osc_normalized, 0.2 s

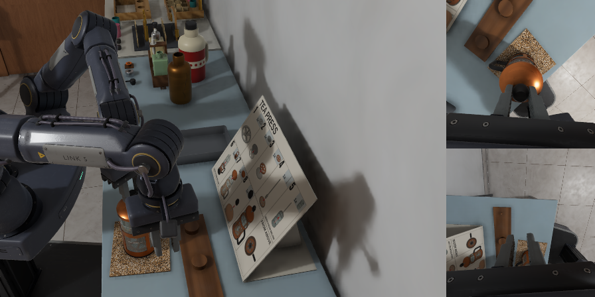R 536 -403 299, 0 0 -100, -92 -39 0, 20. L 410 -173 189, 0 0 -100, -61 -79 -1, 25. Base. Camera 657 -877 912, -4 78 -63, 100 6 1

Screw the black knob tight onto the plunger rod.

[0.000, 0.000, 0.000, 0.000, 0.000, 0.000, 0.63, 0.000, 0.000, 0.000, -0.001, 0.005, -0.615, 0.99, 0.000, 0.000, 0.000]
